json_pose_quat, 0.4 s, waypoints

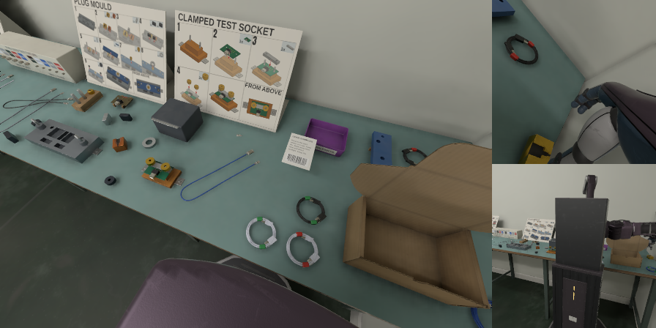R 525 -483 101, 0 -14 -99, 100 2 0, 71, tips 13 -2 105, 20 81 105, 5 81 105, -8 33 56, -18 33 50. Base. Camera 115 25 498, 51 22 -83, 40 -92 0
{"arm": {"position": [0.525, -0.483, 0.101], "rotation": [0.050, 0.698, 0.713, -0.052], "gripper": 0.071, "thumb": [0.013, -0.002, 0.105], "index": [0.020, 0.081, 0.105], "middle": [0.005, 0.081, 0.105], "ring": [-0.008, 0.033, 0.056], "little": [-0.018, 0.033, 0.050]}, "base": [0.000, 0.000, 0.000]}

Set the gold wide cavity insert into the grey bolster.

{"arm": {"position": [0.517, -0.494, 0.063], "rotation": [0.050, 0.698, 0.712, -0.052], "gripper": 0.070, "middle": [0.005, 0.080, 0.105], "ring": [-0.009, 0.034, 0.056], "little": [-0.017, 0.033, 0.050]}}
